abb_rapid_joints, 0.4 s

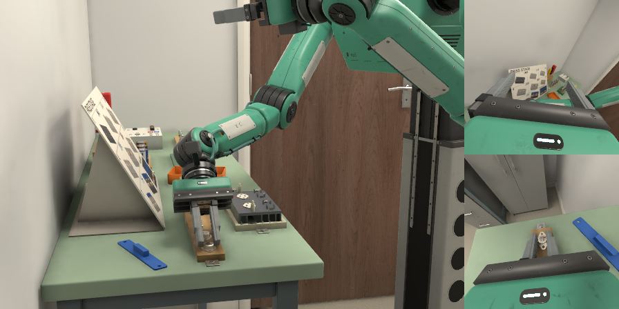R joints 39 -13 -34 46 -128 51 -56, 682 212 32, 21 74 -64, 96 -28 -1, 19. L joints 30 37 -5 106 -72 64 -34, 612 223 432, 34 -94 -7, -92 -35 18, 110. Torso joints 801. Base. Camera 1067 1077 388, -44 -87 -21, -89 45 -1
T_ROB_R: MoveAbsJ [39.2,-13.5,-34.2,46.5,-128.0,50.7,-55.7], vmax, fine, tool0;
T_ROB_R: g_MoveTo 18.6;
T_ROB_L: MoveAbsJ [29.5,37.5,-5.3,105.8,-71.8,64.2,-33.9], vmax, fine, tool0;
T_ROB_L: g_MoveTo 110.0;
Set_torso [800.7];
Set_base [0.0,0.0,0.0];

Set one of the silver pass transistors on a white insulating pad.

T_ROB_R: MoveAbsJ [39.0,-13.3,-34.4,47.3,-128.3,51.0,-55.1], vmax, fine, tool0;
T_ROB_R: g_MoveTo 16.0;
Set_base [-0.1,0.2,0.0];
